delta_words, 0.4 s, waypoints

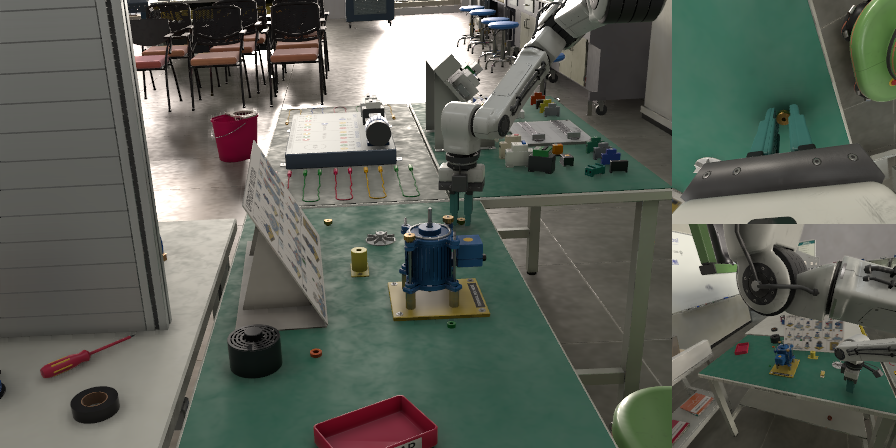R 249 610 1595, 0 100 0, 96 0 -27, 18. Base. Camera 1369, -2 36 93, 100 5 0

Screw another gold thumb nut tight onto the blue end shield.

R left 29 up 57 near 59 ccw 37 close 18
